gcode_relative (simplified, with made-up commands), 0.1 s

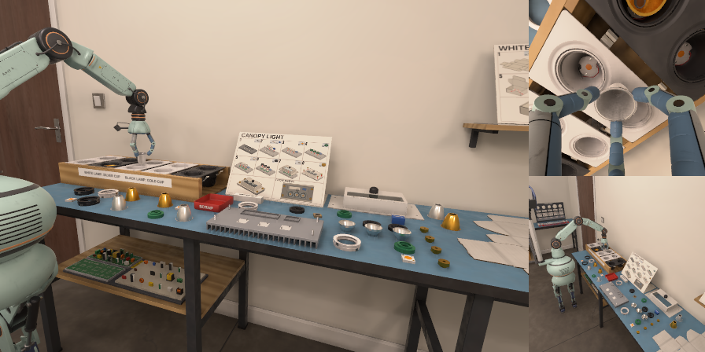R -107 -599 953, 0 0 -100, 23 -97 0, 49, tips 0 -34 146, 27 15 146, -30 16 146. Base. Camera -1077 423 1150, 32 -92 -22, -94 -33 3

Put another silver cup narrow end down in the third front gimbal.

G91 G1 X0.0 Y0.0 Z-1.0 A0.0 B0.0 C0.0 S34.9
